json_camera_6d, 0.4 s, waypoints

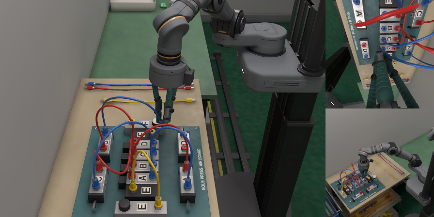R 4 34 1129, -6 82 57, -74 35 -57, 17. Base. Camera 853, 1 -81 -59
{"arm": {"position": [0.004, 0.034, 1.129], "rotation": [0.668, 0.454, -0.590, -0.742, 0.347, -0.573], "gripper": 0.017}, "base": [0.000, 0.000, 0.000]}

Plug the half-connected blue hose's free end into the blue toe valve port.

{"arm": {"position": [-0.019, 0.081, 1.091], "rotation": [0.657, 0.456, -0.601, -0.703, 0.082, -0.707], "gripper": 0.000}, "base": [0.000, 0.000, 0.000]}
